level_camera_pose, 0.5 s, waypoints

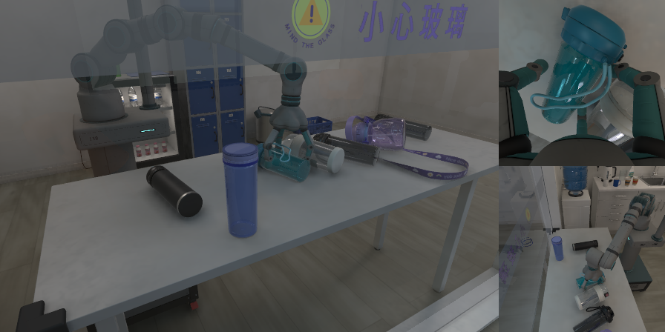R 111 387 948, -7 100 -3, 74 8 66, 108, tips 0 -77 179, 48 25 178, -52 30 179. Camera 434, -1 40 92, 100 2 0
R528597487493600497574508566108t500500500i500500500m500500500

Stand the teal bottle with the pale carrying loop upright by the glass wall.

R527598486486598490573517566109i500500501
